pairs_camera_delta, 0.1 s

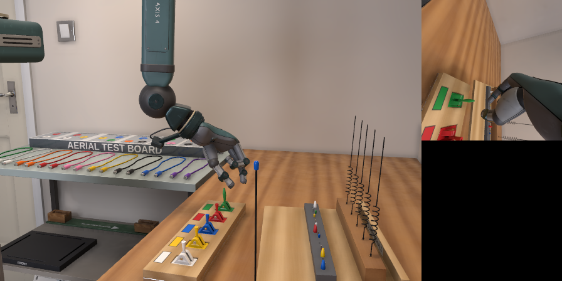R 54 84 879, 39 89 -24, 80 -20 57, 9, tips 15 30 124, 15 64 125, 7 44 74. Base. Camera 342, -1 -98 -19

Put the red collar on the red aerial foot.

position x=+38 y=+12 z=-30 rotation rx=+0.0 ry=+3.5 rz=+0.7 grip=-1 thumb thumb_x=+0 thumb_y=+0 thumb_z=+0 index index_x=+0 index_y=+1 index_z=+0 middle middle_x=+0 middle_y=+0 middle_z=+0 | base forward=+0 left=+0 turn_left=+0.0
